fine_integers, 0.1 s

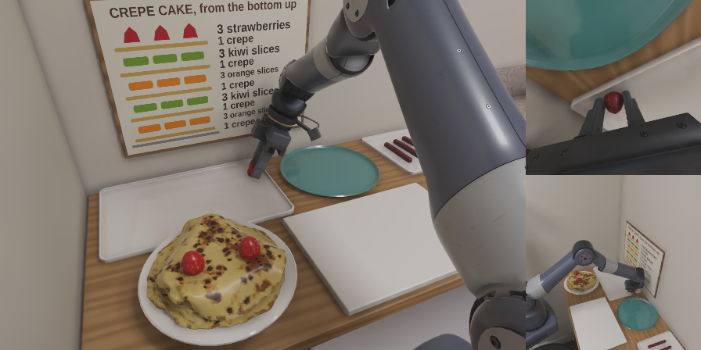R 639 -176 22, 22 36 -91, -85 52 0, 31. Base. Camera 107 256 437, 64 -55 -53, -65 -76 -1
63947,-17556,2188,-13404,23986,2947,3140,0,0,0

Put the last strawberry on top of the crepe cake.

63902,-17597,2198,-13396,23999,2996,2852,14,-7,0
